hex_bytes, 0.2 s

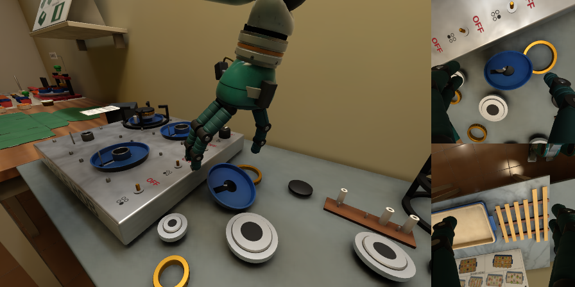R 399 -34 -308, 0 100 0, -71 0 71, 126, tips 0 -75 146, 12 74 147, -12 74 147. L 22 144 263, -20 97 14, 86 11 49, 116, tips 0 67 145, 12 -66 146, -12 -66 146. Base. Head 45 26. Camera 240, 0 44 90, 100 0 0

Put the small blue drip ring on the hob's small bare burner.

80080080080080080000080080080080080080080080080076D86887A84A8CC65E13D800800800800800800800800800800800800800800
